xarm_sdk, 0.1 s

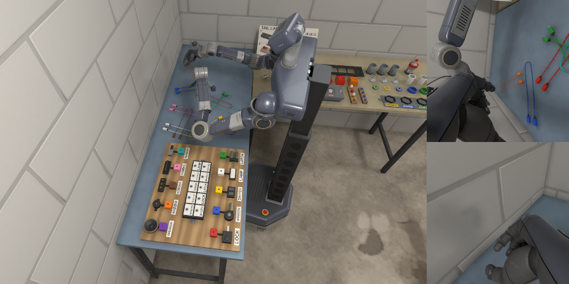R 693 -308 194, 54 40 -74, 60 -80 0, 12, tips 15 27 125, 15 66 125, 6 43 74, -10 40 66, -22 39 59. L 527 -97 250, 60 -15 -79, 24 97 0, 72, tips 15 12 123, 15 -105 124, 6 -43 75, -10 -40 66, -21 -39 60. Base. Camera 27 1075 1289, 20 -58 -79, -95 -32 0
right.set_servo_cartesian([692.7, -307.7, 194.2, 179.8, -42.3, 37.0])
right.set_gripper_position(107)
right.move_thumb(14.7, 27.5, 124.7)
right.move_index(15.3, 65.8, 125.2)
right.move_middle(6.5, 43.4, 74.3)
right.move_ring(-10.0, 40.2, 66.0)
right.move_little(-21.6, 39.5, 59.5)
left.set_servo_cartesian([526.9, -97.4, 249.6, -179.9, 38.0, 165.9])
left.set_gripper_position(635)
left.move_thumb(15.1, 12.3, 123.0)
left.move_index(15.1, -105.5, 123.7)
left.move_middle(6.3, -43.4, 74.7)
left.move_ring(-9.8, -40.1, 66.2)
left.move_little(-20.9, -38.7, 59.8)
base.move(0.0, 0.0, 0.0)

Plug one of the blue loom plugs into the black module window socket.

right.set_servo_cartesian([696.8, -301.8, 176.4, 179.8, -42.2, 36.9])
right.set_gripper_position(106)
right.move_thumb(14.7, 27.6, 124.7)
right.move_index(15.1, 66.2, 125.2)
right.move_middle(6.3, 43.3, 74.1)
right.move_little(-21.0, 39.3, 58.8)
left.set_servo_cartesian([526.9, -97.4, 249.5, -179.9, 38.0, 165.9])
left.move_thumb(15.1, 12.0, 123.1)
left.move_index(15.0, -105.7, 124.2)
left.move_middle(6.3, -43.4, 74.6)
left.move_ring(-9.7, -40.2, 66.3)
left.move_little(-20.9, -38.4, 60.5)
